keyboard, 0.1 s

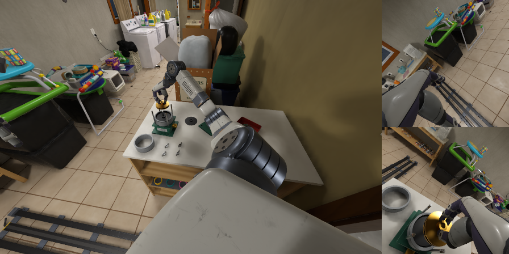R -172 436 634, 1 100 0, -97 1 24, 15, tips 15 29 124, 23 60 125, 6 58 125, -10 43 56, -22 41 51. L -487 256 224, 0 100 0, 85 0 -52, 96, tips 15 12 123, 21 -106 124, 4 -106 125, -13 -107 122, -28 -104 102. Base. Head -58 46. Camera 660, 0 72 70, 100 0 0

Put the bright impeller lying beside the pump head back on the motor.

R> a1 f11 w1 x15
